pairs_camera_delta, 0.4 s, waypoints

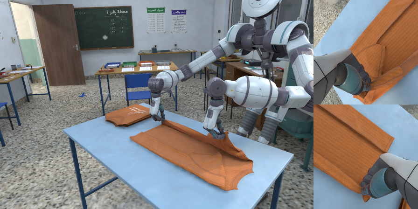R 40 96 1476, 44 63 64, -58 74 -32, 0, tips 21 51 154, 30 67 156, 5 60 153. L 321 146 1074, 59 65 47, 63 -74 23, 0, tips 20 -49 154, 30 -65 156, 4 -61 154. Base. Camera 666, -4 -94 -34

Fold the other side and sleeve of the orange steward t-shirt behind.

R: position x=-9 y=+11 z=-5 rotation rx=+4.6 ry=+1.5 rz=-4.2 thumb thumb_x=+5 thumb_y=+41 thumb_z=-20 index index_x=-2 index_y=-30 index_z=-14 middle middle_x=+2 middle_y=-10 middle_z=-5 | L: position x=-28 y=+47 z=-14 rotation rx=+5.2 ry=+6.8 rz=-1.7 thumb thumb_x=+7 thumb_y=-41 thumb_z=-21 index index_x=-2 index_y=+29 index_z=-14 middle middle_x=+3 middle_y=+11 middle_z=-7 | base forward=+1 left=+0 turn_left=+0.0
